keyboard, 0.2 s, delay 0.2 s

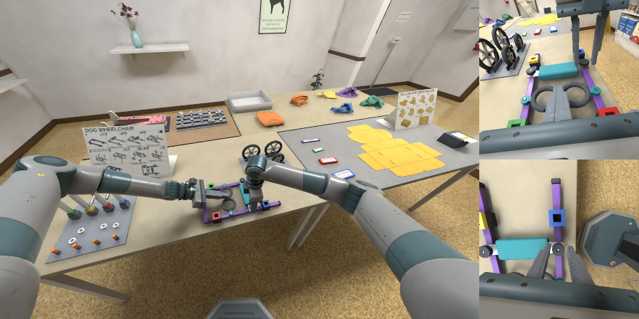R 60 668 397, 0 100 -1, 8 -1 -100, 38. L -65 667 453, 85 48 22, 26 0 -97, 0. Base. Head 0 43. Camera 710, 0 68 73, 100 0 0

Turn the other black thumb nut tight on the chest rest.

R> r1 q25
